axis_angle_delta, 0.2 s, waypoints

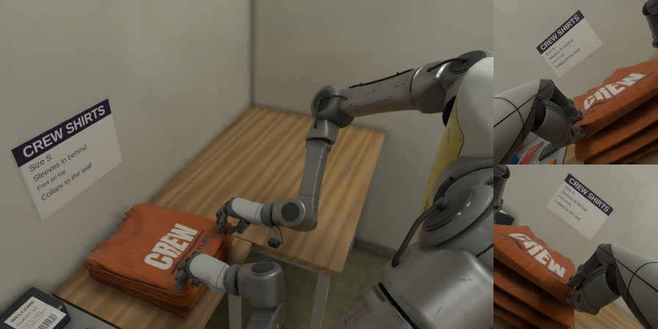R 599 -74 101, 56 4 -83, 83 6 56, 3, tips 16 37 135, 26 55 136, 6 57 137, -11 54 132. L 584 122 102, 56 4 -83, -83 -6 -56, 2, tips 17 -39 135, 26 -57 136, 10 -58 137, -11 -53 132. Base. Camera 190 588 854, 37 -74 -56, -90 -45 0

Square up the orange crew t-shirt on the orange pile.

right position: -0.5 0.0 -0.5; rotation: -0.09 -0.99 0.07 0.2; gripper: 0.0; thumb: 0.6 4.5 -2.4; index: -0.8 -2.6 -1.4; middle: -0.1 -1.6 -0.9; ring: 0.0 -0.3 -0.1
left position: -0.4 0.0 -0.6; rotation: 0.02 -1.00 -0.08 0.3; gripper: 0.0; thumb: 0.7 -4.5 -2.5; index: -0.7 2.6 -1.3; middle: -0.5 1.6 -0.9; ring: 0.0 0.1 0.0
base: 0.0 0.0 0.0
